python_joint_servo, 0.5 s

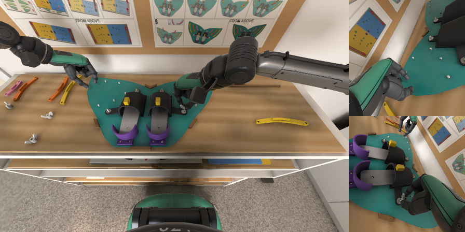R joints 94 51 -84 127 67 -60 31, 447 -34 59, 0 0 -100, 67 74 0, 2, tips 16 35 124, 16 59 125, 7 45 63, -10 43 56, -22 42 51. L joints 79 72 -64 92 101 -61 -31, 565 330 53, 0 0 -100, -71 71 0, 10, tips 15 -29 125, 15 -64 125, 6 -43 74, -10 -40 66, -21 -39 60. Torso joints 176. Base. Head 0 43. Camera 172 0 388, 57 0 -82, 0 -100 0
right.servo_j([1.635, 0.898, -1.460, 2.211, 1.173, -1.047, 0.547])
right.gripper.move(0.002)
right.move_thumb(0.016, 0.035, 0.124)
right.move_index(0.016, 0.059, 0.125)
right.move_middle(0.007, 0.045, 0.063)
right.move_ring(-0.010, 0.043, 0.056)
right.move_little(-0.022, 0.042, 0.051)
left.servo_j([1.370, 1.254, -1.118, 1.607, 1.763, -1.063, -0.538])
left.gripper.move(0.010)
left.move_thumb(0.015, -0.029, 0.125)
left.move_index(0.015, -0.064, 0.125)
left.move_middle(0.006, -0.043, 0.074)
left.move_ring(-0.010, -0.040, 0.066)
left.move_little(-0.021, -0.039, 0.060)
torso.move(0.176)
base.move(0.000, 0.000, 0.000)
head.move(0.000, 0.748)

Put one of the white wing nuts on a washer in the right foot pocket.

right.servo_j([1.616, 0.898, -1.471, 2.212, 1.146, -1.034, 0.552])
right.gripper.move(0.000)
right.move_thumb(0.017, 0.046, 0.120)
right.move_index(0.018, 0.049, 0.122)
right.move_ring(-0.011, 0.043, 0.056)
right.move_little(-0.022, 0.042, 0.050)
left.move_thumb(0.015, -0.029, 0.124)
left.move_middle(0.006, -0.043, 0.075)
head.move(0.000, 0.746)
